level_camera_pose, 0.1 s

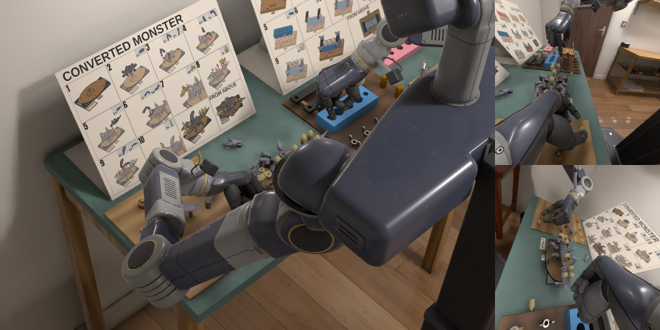R 205 1229 1294, 0 100 0, -98 0 -20, 0, tips 21 44 80, 17 47 124, 7 44 75, -10 40 67, -22 38 60. L 42 1289 1060, 58 70 -41, -57 0 -82, 13, tips 15 -27 125, 15 -67 126, 7 -44 74, -10 -40 66, -21 -39 60. Base. Camera 1345, 1 73 68, 100 -1 0
R551807574500600500402500480000t500500500i500500500m500500500r500500500l500500500 L511822515558570459443500418013t500500500i500500500m500500500r500500500l500500500 B500500500

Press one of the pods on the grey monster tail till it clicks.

L510818516558570459443500418014l499500499
